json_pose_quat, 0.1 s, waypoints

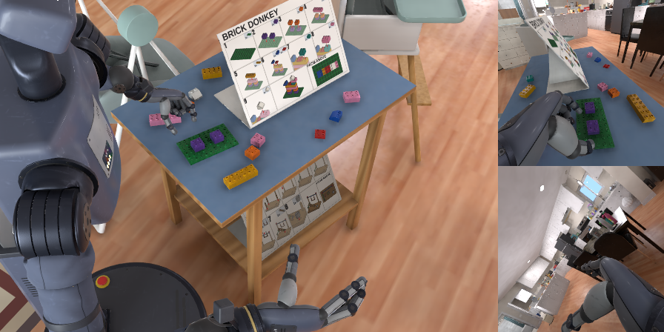R 495 -319 1154, 60 80 7, 80 -60 -5, 96, tips 15 -12 123, 21 106 124, 4 106 125, -13 107 122, -28 104 102. L 255 363 815, 31 -40 -86, -79 -61 0, 36, tips 15 -12 124, 15 -82 125, 7 -43 75, -10 -40 66, -22 -39 59. Base. Camera 330 -738 1936, 6 63 -77, 99 -11 -1
{"right": {"position": [0.495, -0.319, 1.154], "rotation": [0.342, -0.618, -0.290, -0.647], "gripper": 0.096, "thumb": [0.015, -0.012, 0.123], "index": [0.021, 0.106, 0.124], "middle": [0.004, 0.106, 0.125], "ring": [-0.013, 0.107, 0.122], "little": [-0.028, 0.104, 0.102]}, "left": {"position": [0.255, 0.363, 0.815], "rotation": [0.117, 0.866, -0.425, 0.236], "gripper": 0.036, "thumb": [0.015, -0.012, 0.124], "index": [0.015, -0.082, 0.125], "middle": [0.007, -0.043, 0.075], "ring": [-0.010, -0.040, 0.066], "little": [-0.022, -0.039, 0.059]}, "base": [0.000, 0.000, 0.000]}

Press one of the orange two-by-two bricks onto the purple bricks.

{"right": {"position": [0.496, -0.319, 1.154]}, "left": {"position": [0.253, 0.390, 0.816], "rotation": [0.085, 0.915, -0.283, 0.275], "thumb": [0.015, -0.011, 0.124], "middle": [0.007, -0.043, 0.074], "ring": [-0.010, -0.040, 0.065], "little": [-0.021, -0.039, 0.059]}}
